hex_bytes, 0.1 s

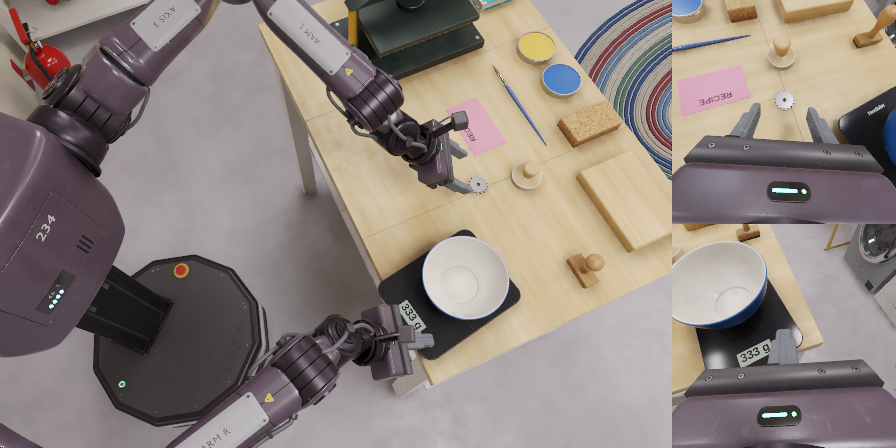R 121 882 136, 73 67 12, 16 0 -99, 0. L 212 872 456, 68 73 1, 2 0 -100, 66. Camera 935, -3 93 37, 100 4 0

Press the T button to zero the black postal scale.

7E97FE83E800800800FC8800800800800800800656
